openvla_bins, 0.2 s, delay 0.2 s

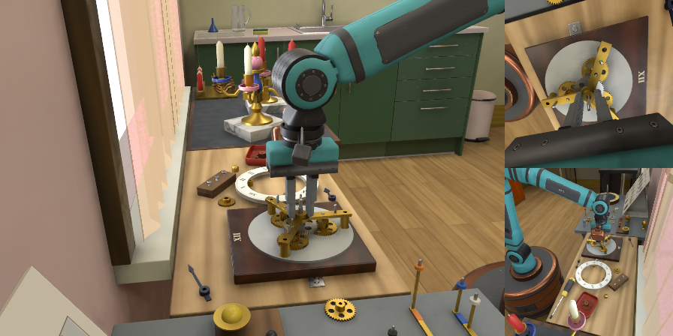R 83 70 722, 3 92 39, -99 7 -9, 21. Camera 417, -3 -92 -39

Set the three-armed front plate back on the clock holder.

128 128 127 128 128 128 77
